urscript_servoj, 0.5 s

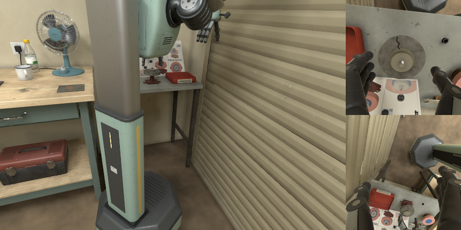R joints -29 142 56 132 -65 40 8, 385 -176 1215, -1 0 -100, -99 16 1, 126, tips 0 -75 145, 23 74 147, 0 74 147, -23 74 147. L joints 108 52 -120 118 -72 3 119, 455 275 994, -1 1 -100, -82 57 1, 112, tips 0 64 145, 23 -65 147, 0 -65 147, -23 -65 147. Torso joints 824. Base. Camera -644 -625 1326, 75 47 -46, 56 -83 6
servoj([-0.5129, 2.4854, 0.9828, 2.2987, -1.1275, 0.6900, 0.1445]) # right
rq_move(0) # right
set_thumb([0.000, -0.075, 0.145]) # right
set_index([0.023, 0.074, 0.147]) # right
set_middle([0.000, 0.074, 0.147]) # right
set_ring([-0.023, 0.074, 0.147]) # right
servoj([1.8778, 0.9054, -2.0882, 2.0528, -1.2550, 0.0446, 2.0699]) # left
rq_move(28) # left
set_thumb([0.000, 0.064, 0.145]) # left
set_index([0.023, -0.065, 0.147]) # left
set_middle([0.000, -0.065, 0.147]) # left
set_ring([-0.023, -0.065, 0.147]) # left
set_torso([0.824])
set_base([0.000, 0.000, 0.0000])

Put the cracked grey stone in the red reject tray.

servoj([-0.5134, 2.4856, 0.9825, 2.2978, -1.1274, 0.6903, 0.1438]) # right
servoj([1.8633, 0.9055, -2.0933, 2.0281, -1.2410, 0.0323, 2.0386]) # left
rq_move(0) # left
set_thumb([0.000, 0.075, 0.145]) # left
set_index([0.023, -0.074, 0.147]) # left
set_middle([0.000, -0.074, 0.146]) # left
set_ring([-0.023, -0.074, 0.147]) # left
set_base([0.000, 0.000, -0.0001])
